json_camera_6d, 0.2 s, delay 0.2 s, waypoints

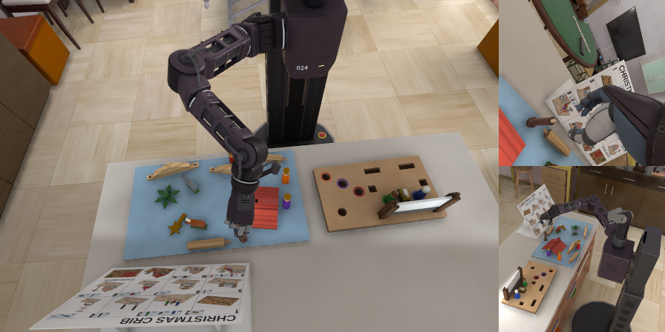R -27 143 703, -28 49 82, 8 87 -49, 32, tips 13 17 105, 20 62 105, 5 62 105, -8 34 55, -18 33 50. Base. Camera 1597, -7 -48 -87
{"arm": {"position": [-0.027, 0.143, 0.703], "rotation": [0.956, 0.072, 0.285, 0.081, 0.867, -0.492], "gripper": 0.032, "thumb": [0.013, 0.017, 0.105], "index": [0.020, 0.062, 0.105], "middle": [0.005, 0.062, 0.105], "ring": [-0.008, 0.034, 0.055], "little": [-0.018, 0.033, 0.050]}, "base": [0.000, 0.000, 0.000]}

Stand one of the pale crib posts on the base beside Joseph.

{"arm": {"position": [-0.105, 0.169, 0.729], "rotation": [0.911, 0.132, 0.390, 0.083, 0.869, -0.487], "gripper": 0.033, "thumb": [0.013, 0.017, 0.105], "index": [0.020, 0.062, 0.105], "middle": [0.005, 0.062, 0.105], "ring": [-0.009, 0.034, 0.054], "little": [-0.017, 0.033, 0.050]}, "base": [0.000, 0.000, 0.000]}
